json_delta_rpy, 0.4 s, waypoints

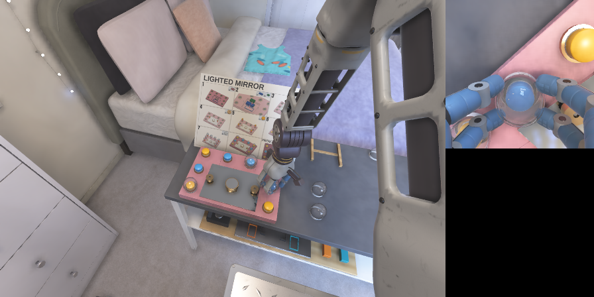R 640 145 57, 0 0 -100, -76 65 0, 29, tips 19 -22 145, 18 23 146, -18 23 145, -18 -23 146. Base. Camera 247 211 672, 62 18 -76, 28 -96 0

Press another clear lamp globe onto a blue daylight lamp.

{"arm": {"position": {"x": -0.1, "y": 0.0, "z": 5.1}, "grip": 0.27, "thumb": {"thumb_x": 0.0, "thumb_y": -3.3, "thumb_z": -0.9}, "index": {"index_x": 0.0, "index_y": 2.9, "index_z": -0.5}, "middle": {"middle_x": 0.0, "middle_y": 3.0, "middle_z": -0.5}, "ring": {"ring_x": 0.0, "ring_y": -3.1, "ring_z": -0.5}}, "base": {"forward": 0.0, "left": -0.1, "turn_left": 0.0}}
